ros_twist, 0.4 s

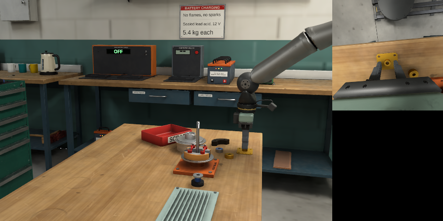R 462 -135 29, 0 0 -100, 0 100 0, 34. Camera 418 1104 406, 26 -94 -21, -96 -27 0

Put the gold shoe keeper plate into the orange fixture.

twist: {linear: {x: 0.000, y: 0.000, z: -0.027}, angular: {x: 0.00, y: 0.00, z: 0.00}}
gripper: {position: 0.034}
